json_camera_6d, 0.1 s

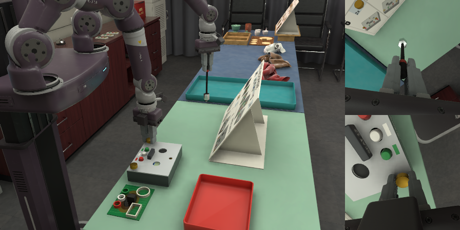R -85 88 1138, 3 89 45, -89 -18 42, 23. L 148 -201 1319, 3 90 44, -95 16 -26, 13. Base. Camera 1451, -3 -89 -45
{"right": {"position": [-0.085, 0.088, 1.138], "rotation": [-0.461, 0.415, -0.784, -0.887, -0.184, 0.424], "gripper": 0.023}, "left": {"position": [0.148, -0.201, 1.319], "rotation": [0.308, 0.415, -0.856, -0.951, 0.164, -0.262], "gripper": 0.013}, "base": [0.000, 0.000, 0.000]}

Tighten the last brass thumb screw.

{"right": {"position": [-0.085, 0.087, 1.138], "rotation": [-0.500, 0.406, -0.765, -0.865, -0.203, 0.458], "gripper": 0.000}, "left": {"position": [0.148, -0.201, 1.319], "rotation": [0.306, 0.415, -0.857, -0.951, 0.164, -0.261], "gripper": 0.000}, "base": [0.000, 0.000, 0.000]}
